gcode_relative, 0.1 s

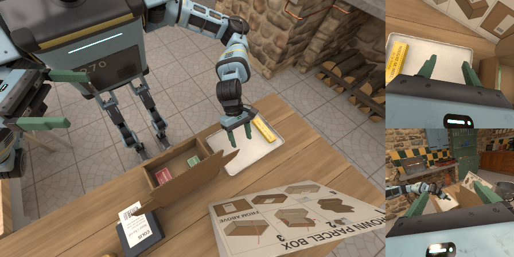R 437 -92 1243, 50 86 -7, 86 -50 10, 110. L 596 300 883, 62 -3 -78, -5 -100 0, 62. Camera 747 -5 1508, -42 24 -88, 53 85 -2

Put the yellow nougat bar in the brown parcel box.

T2 G91 G1 X5.1 Y23.2 Z-2.9 A0.0 B0.2 C-0.5 S62.2
